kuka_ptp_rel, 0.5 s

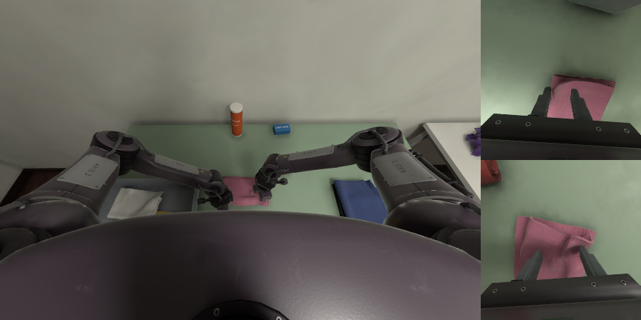R joints 63 23 -122 87 -44 -24 48, 353 -101 45, 4 2 -100, -97 -23 -4, 64. L joints 61 20 -125 94 -40 -42 71, 319 77 46, 21 1 -98, 98 6 21, 34. Torso joints 930. Base. Head 0 62. Camera 120 0 842, 47 0 -88, 0 -100 0

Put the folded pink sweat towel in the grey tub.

R: PTP_REL {A1 -1.66, A2 1.50, A3 -0.95, A4 5.38, A5 2.51, A6 -9.12, A7 8.17}
R: GRIP(36.1)
L: PTP_REL {A1 0.66, A2 -0.61, A3 -0.70, A4 0.36, A5 0.40, A6 0.47, A7 -2.10}
L: GRIP(36.8)
SET_torso({t1 -0.8})
